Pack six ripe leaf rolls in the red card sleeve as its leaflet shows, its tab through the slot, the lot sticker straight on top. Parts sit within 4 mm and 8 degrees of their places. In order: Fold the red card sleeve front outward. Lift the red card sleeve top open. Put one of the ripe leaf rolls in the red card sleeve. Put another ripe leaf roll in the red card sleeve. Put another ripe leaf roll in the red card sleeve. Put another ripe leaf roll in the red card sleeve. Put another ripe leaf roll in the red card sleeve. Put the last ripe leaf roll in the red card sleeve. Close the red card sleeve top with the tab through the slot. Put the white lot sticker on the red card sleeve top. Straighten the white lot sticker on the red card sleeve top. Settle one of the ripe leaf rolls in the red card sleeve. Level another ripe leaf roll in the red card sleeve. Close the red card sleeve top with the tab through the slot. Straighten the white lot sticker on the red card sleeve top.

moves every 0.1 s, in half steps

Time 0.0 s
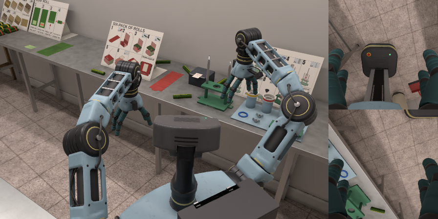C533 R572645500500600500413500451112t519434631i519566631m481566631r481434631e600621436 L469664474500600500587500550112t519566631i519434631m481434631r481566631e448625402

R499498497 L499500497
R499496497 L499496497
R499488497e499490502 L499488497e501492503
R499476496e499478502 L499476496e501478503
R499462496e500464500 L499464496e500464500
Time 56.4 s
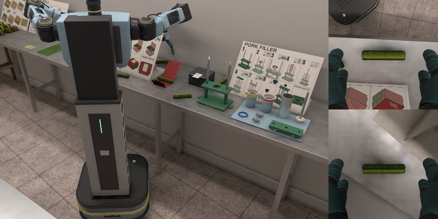C533 R496692716501599486400500492112t519434631i519566631m481566631r481434631e522612657 L389693678500600500415500552112t519566631i519434631m481433631r481566631e322608657

R497538497e488512511 L499540497
R497576497503502499500e481526519 L498578499
R497598497 L496598499
R498588499t500506500i500494500m500494500r500506500 L498588499503500499500t500494500i500506500m500506500r500494500
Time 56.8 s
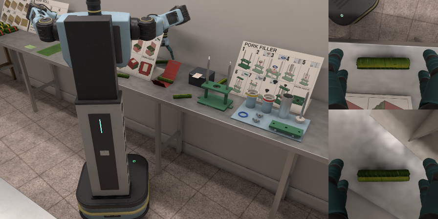C533 R495703716501599486400500493112t519434631i519566631m481566631r481434631e520615659 L389704678499600499415500552112t519566631i519434631m481434631r481566631e324613658

R498562499t500509501i500493502m500493502r500507502 L499560497t500492502i500507502m500507502r500493502
R499534497t500512503i500480505m500480505r500520505 L499534496t500487504i500520505m500520505r500480505
Rt500503499i500496499m500496499r500504499 Lt500496499i500504499m500503499r500496499
Rt500501498i500501498m500504498r500496498 Lt500500498m500495498r500504498
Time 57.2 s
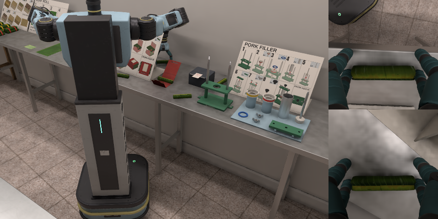C533 R495709716501599487400500493093t519444632i519554633m481559632r481441632e518619660 L389710678500600501415500552093t519555633i519446633m481441632r481559632e325617659

Rt500499498i500504497 Lt500502498i500496497
Rt500501500i500500499m500499500r500501500 L500502500t500500499i500500499m500502501r500497501
Rt500513502i500481502m500477503r500522503 Lt500486501i500521502m500524503r500476503
Rt500525501i500462500m500458501r500542501 Lt500498500i500502500m500504500r500496500
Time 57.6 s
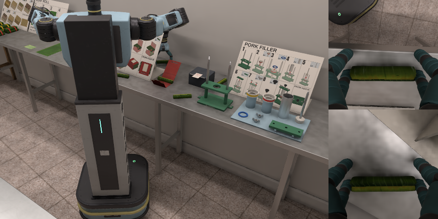C533 R495710716501599487400500493079t519452633i519547633m481557632r481442632e518619660 L389710678500600501415500552081t519550632i519452633m481442632r481558632e325617659

Rt500502500i500497500m500495501r500505501 Lt500497500i500506500m500506501r500493501
Rt500489498i500514497m500498499r500503499 Lt500506499i500492498m500504499r500497499
Lm500505499r500496499
R499496497i500512498 Lm500506498r500496499
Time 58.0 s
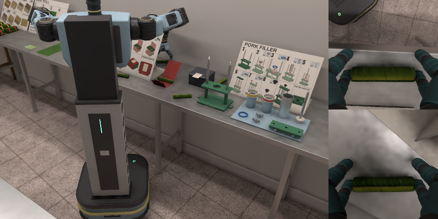C533 R495710716501599487400500493088t519447631i519551631m481557631r481444631e518619660 L389710678500600501415500552091t519554631i519447631m481443631r481557630e325617659

Rm500497499 Lt500501500m500506499r500495500
Rr500503500 Lm500506500
Rm500496500 Lr500494501
Rr500504500 Lm500506501
Rm500496501 Lm500506502r500493502
R499482497r500504501 L499482497500498500500
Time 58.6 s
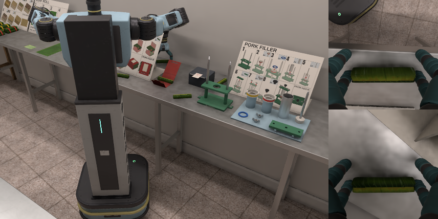C533 R495709716501599487400500493092t519446631i519554631m481556630r481444630e518619660 L389710678500600501415500552093t519555631i519446631m481444630r481556630e325617659

R499450497m500496502 L499454497500494500500m500506502r500493502
R499410497500498500500m500495502r500504501 L503428492500480500500e486462491
R499376496500496500500 L507416485500458500500m500507502e488452492
R499354496500494500500 L509414480500440500500
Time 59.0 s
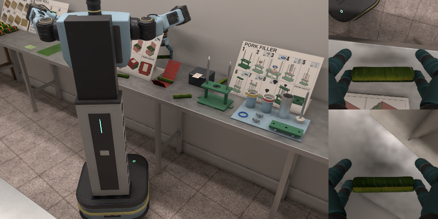C533 R495698716501599487400500492092t519446631i519554631m481555631r481445630e521614657 L390701677500600501410500543093t519555631i519446631m481445631r481555631e323612658

R499344496500494500500r500505501 L511416480500428500500r500494501
R499340497500492500500e512442477 L511420479498424499500
R497338497500492500500r500505502e503442484 L513420479498422499500r500493501e495466490
R494336494500492500500e499444483 L511420479498422499500e497462490
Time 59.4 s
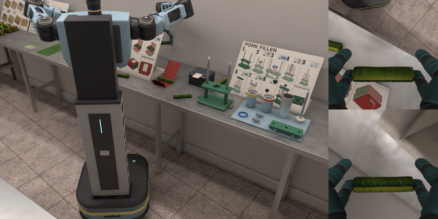C533 R495673716501599488401500488092t519446631i519554631m481555631r481445631e524604653 L392688674500600501400500503093t519555631i519446631m481446631r481555631e322606656

R489336488500492500500m500495501e496446486 L511420479500422500500
R482338479500492500500r500505501e494448485 L512420477500422500500
R469344466500490500500e492448487 L512422477498422499500
R453356450501490498500e493452483 L509436480498436499500
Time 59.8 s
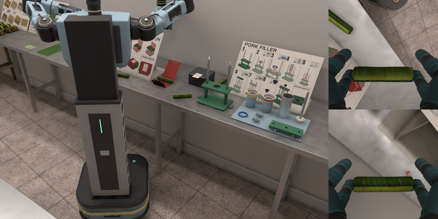C533 R493647714502599489401500484092t519446631i519554631m481555631r481445631e524595650 L394675671500600501408500460093t519555631i519446631m481446631r481554631e322599654

R433374431501490498500e494454481 L506458487498460499500
R415404414500490500500e496462480 Lr500495501
R401438399500490500500e500470481 L499494497500494500500
R394476390500492500500e501480485
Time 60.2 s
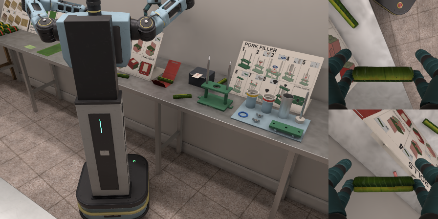C533 R481630702503600491402501478092t519446631i519554631m481554631r481446631e524589646 L395670669500600500417500444093t519555631i519446631m481446631r481554631e322597654

R390512387499492502500e500488494 L499500497
R394544390499492502500m500496500e497496501
R400570396499492502500r500504500e492502510 Lr500496501
R408592403499490502500e487506519
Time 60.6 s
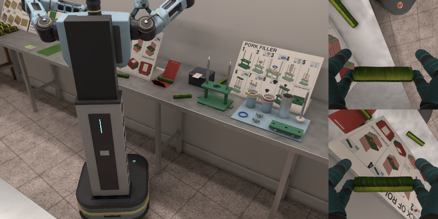C533 R464634685504600493404502474092t519446631i519554631m481554631r481446631e524587645 L395670669500600500417500444093t519555631i519446631m481446631r481554631e322597654

R416606412e480510527 Lm500504500
R422616419499492504500e473514535
R425624422499492504500e466516543 Lr500496501
R428628425499492504500e455520552
